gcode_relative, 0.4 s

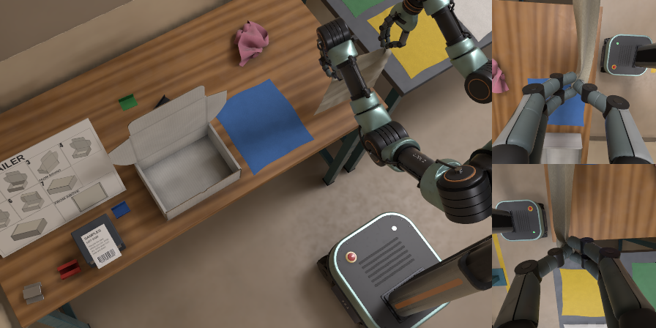R 594 -102 1092, 0 24 -97, 100 0 0, 0, tips 0 -11 144, 12 -1 146, -12 -1 145. L 594 108 1092, -1 -24 -97, -100 0 0, 0, tips 0 7 145, 12 -5 146, -12 -3 146. Base. Camera 56 866 2476, 28 -25 -93, -54 -84 6

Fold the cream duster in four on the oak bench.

T1 G91 G1 X6.8 Y-0.2 Z3.0 A-0.5 B-0.1 C0.0 S0.0
T2 G91 G1 X8.0 Y0.3 Z2.9 A0.2 B-0.2 C0.0 S0.0
